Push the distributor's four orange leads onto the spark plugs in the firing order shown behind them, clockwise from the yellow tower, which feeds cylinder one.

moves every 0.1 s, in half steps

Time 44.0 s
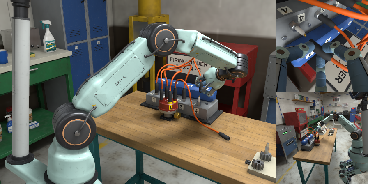C522 R572606536468557575481418554019t500476646i513502646m485505649e516540462

R498514501
hold
hold
hold
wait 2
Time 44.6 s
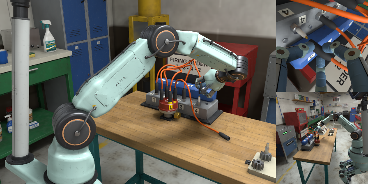C522 R572608536467557576481418553019t500476646i513502646m485505649e517541462

R501506504500500506500
R500512506501500513500
R500516506501500513500
R500514504501500508500
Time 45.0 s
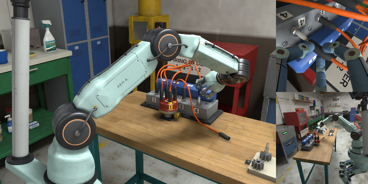C522 R572610537464555576486417553019t500476646i513502646m485506649e519544463

R499512503
R500514500
R500516500
R500516500
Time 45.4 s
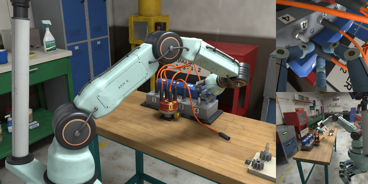C522 R572613537462553576488416553019t500476646i513502646m485506649e520546463

R500518500
R500520500
R502522499
R502522499
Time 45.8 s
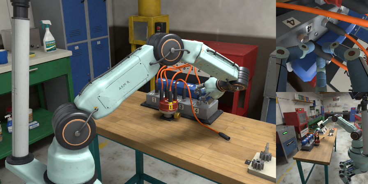C522 R572618537462553576488416553019t500476646i513501646m485506649e521548464

R502520499
R500516500
R502512499
Rm516493492
